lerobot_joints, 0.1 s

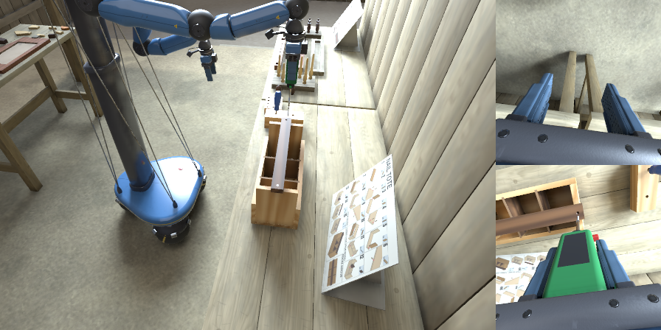R joints -3 72 37 0 -107 3, 754 -181 428, 2 0 -100, 0 100 0, 46. L joints 5 -21 131 0 -103 -5, 324 238 159, 12 2 -99, 0 100 2, 65. Torso joints 756. Base. Camera 779 -1256 993, -13 71 -69, 99 17 -1
{"right_j1.pos": -3.0, "right_j2.pos": 72.3, "right_j3.pos": 36.5, "right_j4.pos": -0.3, "right_j5.pos": -107.3, "right_j6.pos": 3.1, "right_grip.pos": 49, "left_j1.pos": 5.0, "left_j2.pos": -20.7, "left_j3.pos": 130.6, "left_j4.pos": -0.3, "left_j5.pos": -103.0, "left_j6.pos": -4.9, "left_grip.pos": 69, "t1.pos": 755.8, "forward.pos": 0.0, "left.pos": 0.0, "turn_left.pos": 0.0}

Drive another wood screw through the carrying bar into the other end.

{"right_j1.pos": -3.1, "right_j2.pos": 72.2, "right_j3.pos": 35.0, "right_j4.pos": -0.3, "right_j5.pos": -105.9, "right_j6.pos": 2.7, "right_grip.pos": 39, "left_j1.pos": 5.1, "left_j2.pos": -20.5, "left_j3.pos": 130.4, "left_j4.pos": -0.3, "left_j5.pos": -103.0, "left_j6.pos": -5.0, "left_grip.pos": 69, "t1.pos": 755.9, "forward.pos": -0.7, "left.pos": -0.1, "turn_left.pos": 0.0}
